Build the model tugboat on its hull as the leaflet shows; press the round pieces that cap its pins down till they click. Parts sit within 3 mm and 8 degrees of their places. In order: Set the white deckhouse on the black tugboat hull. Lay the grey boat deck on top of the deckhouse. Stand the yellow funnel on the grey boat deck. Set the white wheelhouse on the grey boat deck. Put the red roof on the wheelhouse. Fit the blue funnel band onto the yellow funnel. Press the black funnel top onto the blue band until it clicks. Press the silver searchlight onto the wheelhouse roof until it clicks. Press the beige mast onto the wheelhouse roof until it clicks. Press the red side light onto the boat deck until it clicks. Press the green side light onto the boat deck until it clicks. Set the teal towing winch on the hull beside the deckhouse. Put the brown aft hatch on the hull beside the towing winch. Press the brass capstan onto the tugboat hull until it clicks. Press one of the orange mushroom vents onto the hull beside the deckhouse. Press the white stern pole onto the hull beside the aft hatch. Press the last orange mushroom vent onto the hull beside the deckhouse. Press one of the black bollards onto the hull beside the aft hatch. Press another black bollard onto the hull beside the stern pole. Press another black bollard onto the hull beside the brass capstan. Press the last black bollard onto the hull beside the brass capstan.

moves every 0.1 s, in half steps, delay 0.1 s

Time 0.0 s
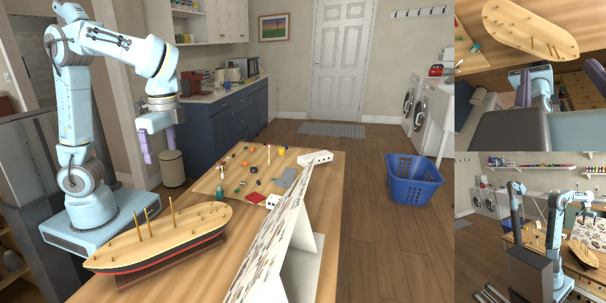C523 R463557391499600500458500409072e395494434

hold
R501502501500502500500
R507504505500506500500
R514508506501512501500
R521510508501516501500
R526514511501522501500
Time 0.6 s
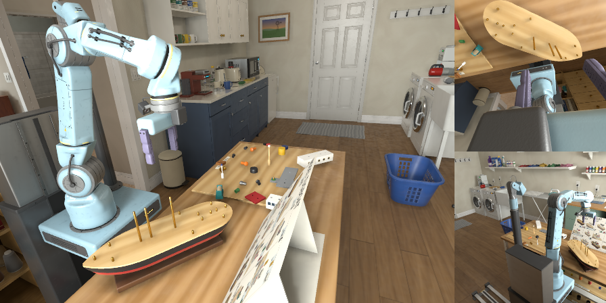C523 R464558391499600501454500411072e397494435

R533518516501528501500
R540524518503532503500
R544526520503536503500
R545528521503538503500
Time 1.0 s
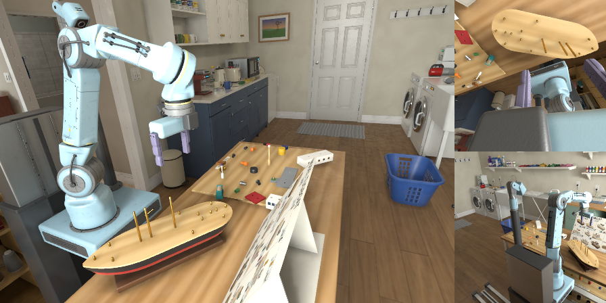C523 R471562395497600502437500422072e404496436

R545528521503538503500
R547528523504538502500
R547528523504538502500
R545528521504538502500
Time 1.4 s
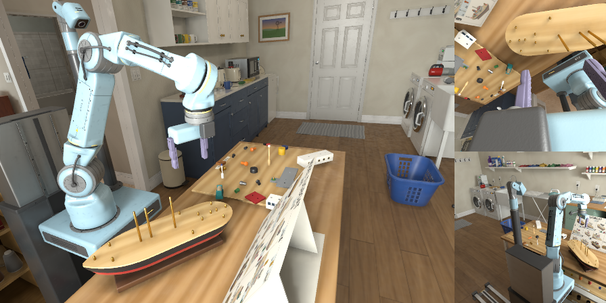C523 R482569400496600505415500447072e417502439

R547530523504538502500
R547530523504538502500
R547530523503538500500
R548530521504538499500
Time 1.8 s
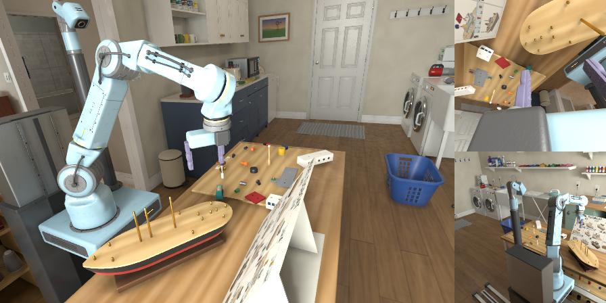C523 R491574404496600509405499470072e425506440

R545530521504538499500e543530518
R545530521504538502500
R547532523506538500500
R548532521504538499500
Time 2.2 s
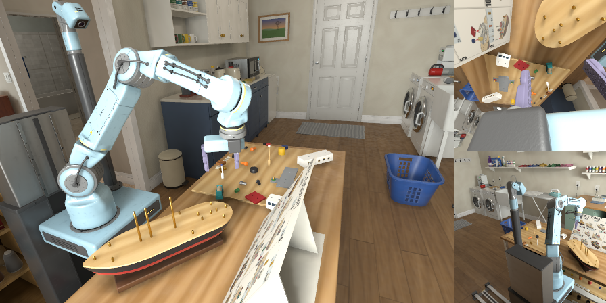C523 R502581409499599512400499499072e434512444

R548532521504538499500
R547530523504538499500
R547530520503538497500
R548532521503538497500
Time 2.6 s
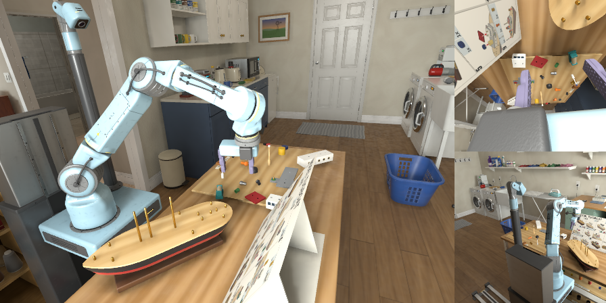C523 R512588413503599515404499528072e442520447

R548534521504538499500
R545534521504538499500
R547532520503538497500
R548532521503538497500
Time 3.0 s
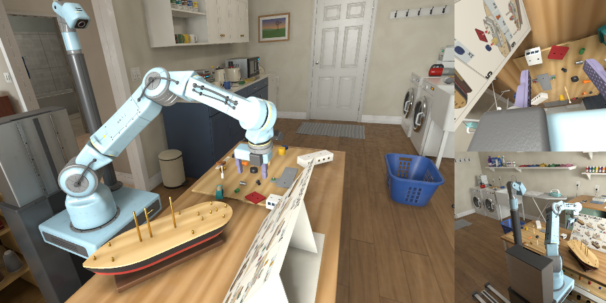C523 R523595418509598515416499555072e449528451

R548536521504538496500
R548536521503538495500
R547534520502538496500e527548524
R543532518503534497500e526548523
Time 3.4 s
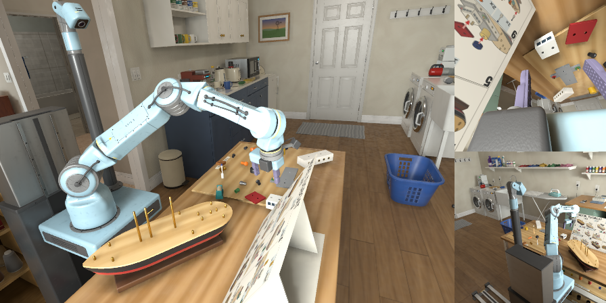C523 R533602422516598514436500577072e456537455

R540530518503532497500e522544518
R533524513500528497500
R526520511500522497500
R521516508500516497500
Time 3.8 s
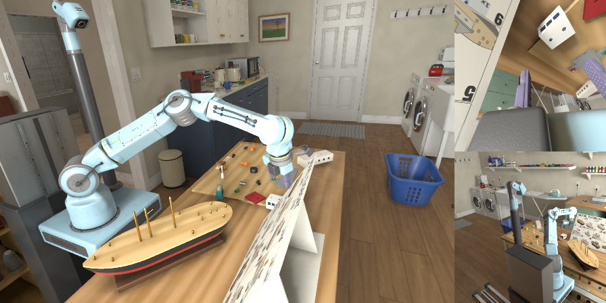C523 R542609426520597510456500590072e461547459

R512512505501510499500
R508504503
R503500500
hold
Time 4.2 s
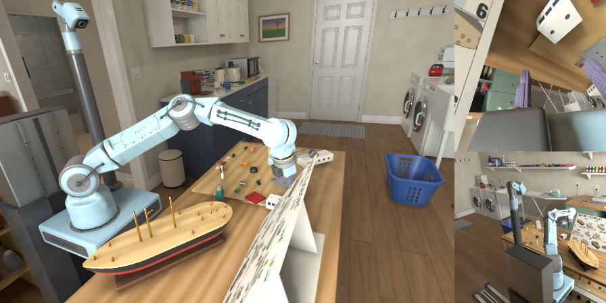C523 R545611427522597509464499593072e462550460

hold
hold
B500503500
B500510500
B500520500
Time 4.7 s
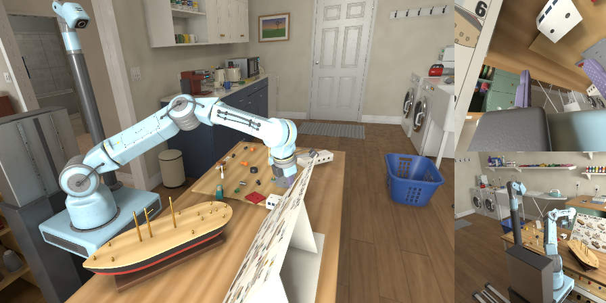C523 R546611427522597509464499593072e462550460

B500531500
B500540500
B500548500
B500554501
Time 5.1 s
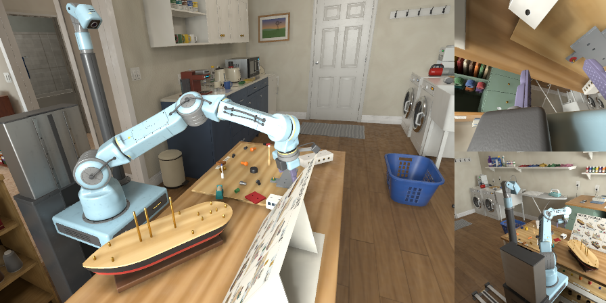C523 R552611441522597509464499593072e467550471

B500559501
B500563500
B500565500
B500566500
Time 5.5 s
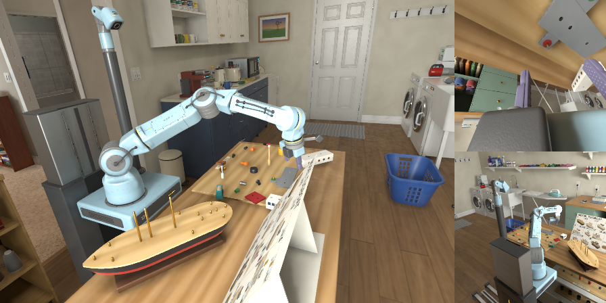C523 R563611465522597509464499593072e478550494

B500564501
B500561501
B500557500
B500551500
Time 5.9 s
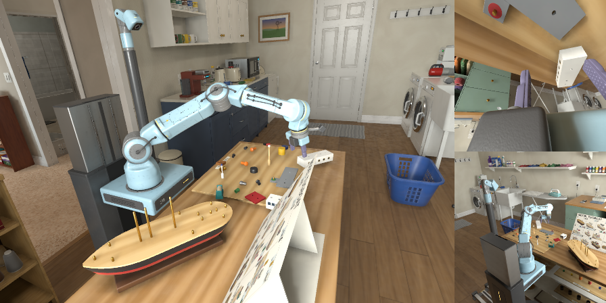C523 R574611491522597509464499593072e490550520

R499500499 B500544500
B500535500
B500526500
B500516500
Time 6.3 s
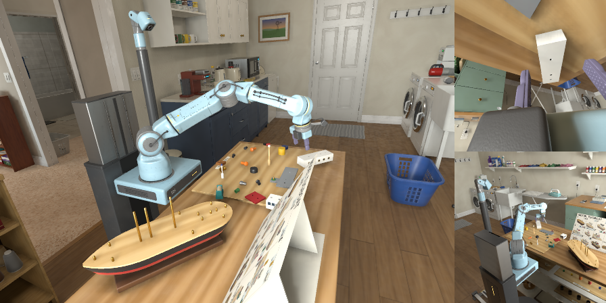C523 R582611507522597509464500593072e498550538

B500507500
hold
hold
hold
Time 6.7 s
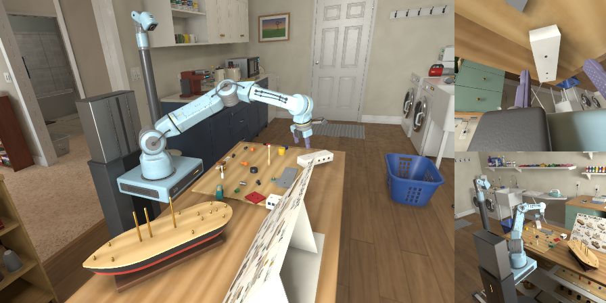C523 R583611509522597509464499593072e499550542

hold
R499508499
R500516497
R500530497
R499538499
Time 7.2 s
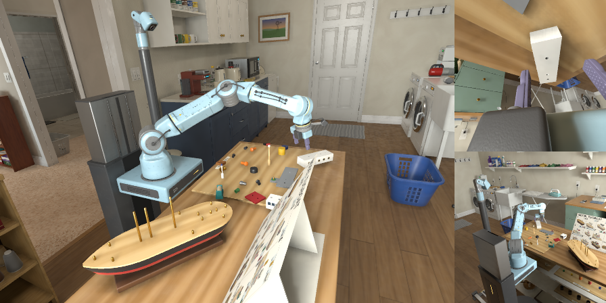C523 R583613509522597509464499593072e500552542

R500542500500502500500
R501538501
R500530500
R500516500
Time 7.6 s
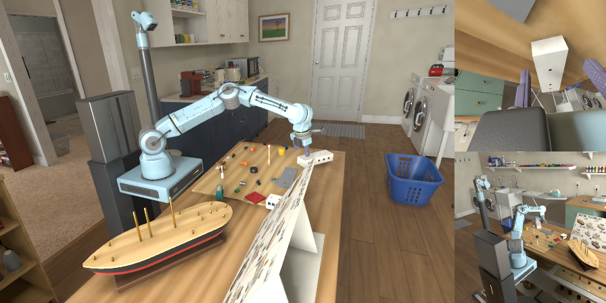C523 R583621509522597509464499593072e501554542

R500506500
hold
hold
hold
R501508501
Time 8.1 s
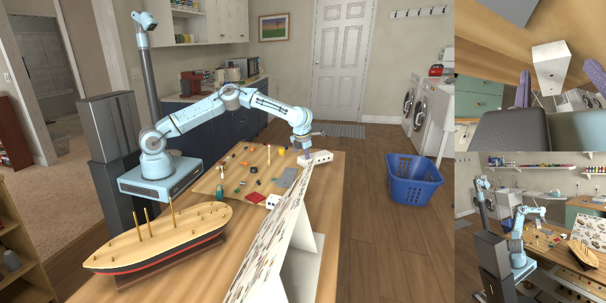C523 R583624509522597509464499593072e502555543

R501518504
R501528504499500499500
R501530507
R501526507
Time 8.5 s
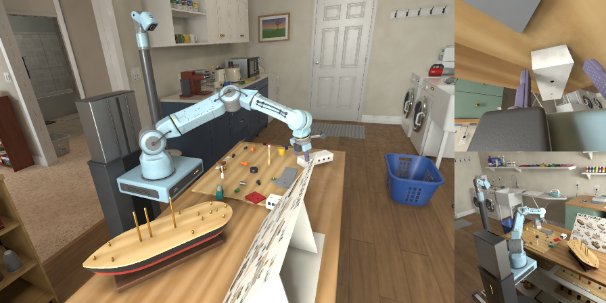C523 R583628510523597508464500593072e502557543

R501518504
R499508501
hold
hold
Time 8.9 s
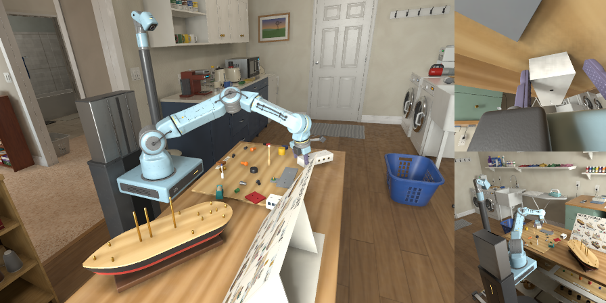C523 R583631511523597508464500593072e502559544

R500500500500500500460
R500500500500500500460
R500500500500500500460
R500500500500500500460
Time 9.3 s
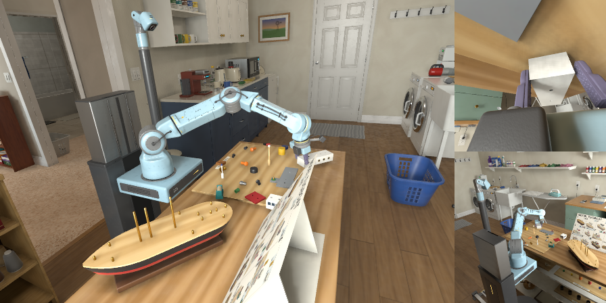C523 R583631511523597508464500593054e502559544

R500500500500500500490
R500500500500500500490
R500500500500500500490
hold
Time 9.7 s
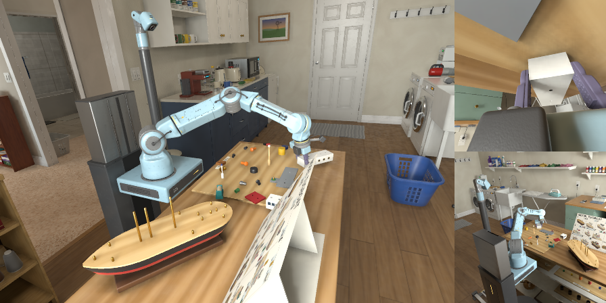C523 R583631511523597508464500593053e502559544

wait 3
R501490499
R497478497500498500500
R489466491501490499500
R480458483501484499500
R470452473501476499500
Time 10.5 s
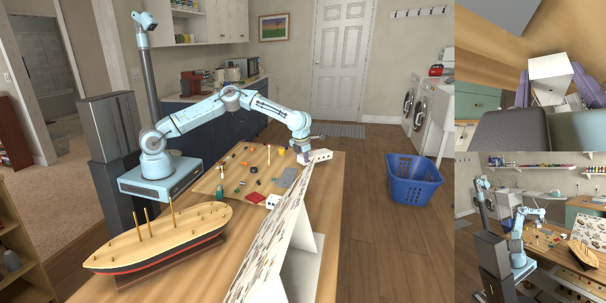C523 R582627510522597509461500592053e502556544

R462452467501472499500
R456454462500468500500
R453454459500464500500e478450469
R453456459500462500500
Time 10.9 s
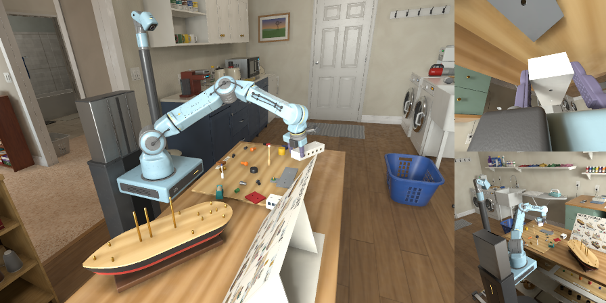C523 R574617503520597514443500582053e497544538

R450458456500462500500
R450460456500462500500
R450462456500462500500
R450466456500462500500
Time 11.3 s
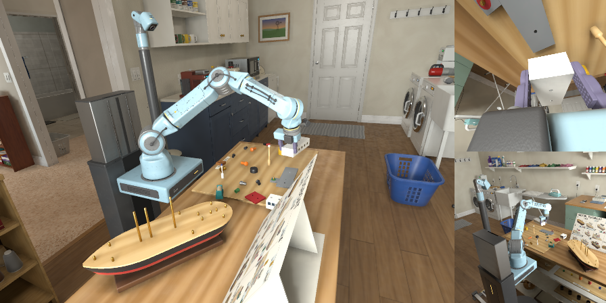C523 R563608494515597519422500562053e492534530

R452468457500462500500
R450468459501462501500
R450468456501462501500
R450472456500464500500
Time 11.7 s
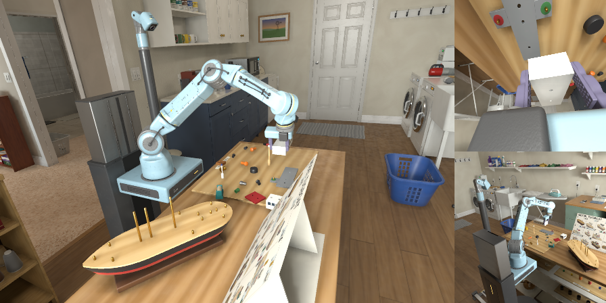C523 R552601485509597522407500537053e486526521

R449474454500462500500
R449472457500462500500
R450474456500462500500
R450476456501462501500
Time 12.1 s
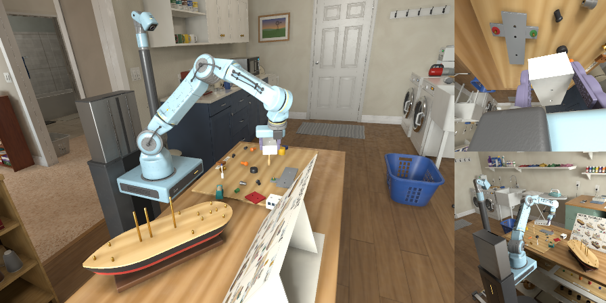C523 R541595475502597524400500508053e480520513

R450476456501462501500
R450478456500462500500
R450478456500462500500
R450480456501464501500
